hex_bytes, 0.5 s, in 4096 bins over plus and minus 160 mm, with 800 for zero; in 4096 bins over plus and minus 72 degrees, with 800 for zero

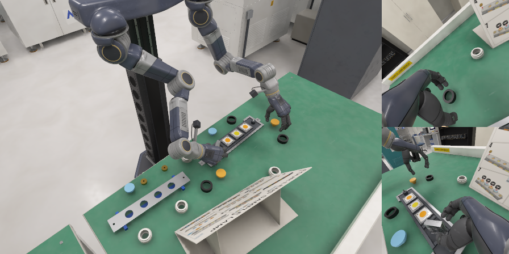R 84 843 677, 15 71 69, 94 11 -32, 35, tips 15 22 125, 23 72 125, 6 72 125, -10 40 66, -21 39 59. L 355 805 786, -1 100 0, -66 0 75, 61, tips 15 -9 124, 24 -85 125, 6 -85 126, -10 -40 66, -21 -40 59. Base. Camera 906, -2 72 69, 100 3 0

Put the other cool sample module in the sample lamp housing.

804808894800800800B2880281E8008007E78008007E47FD7F48048038008008008008008008008008005E4800800800800800800800800800800800800800800800800800800
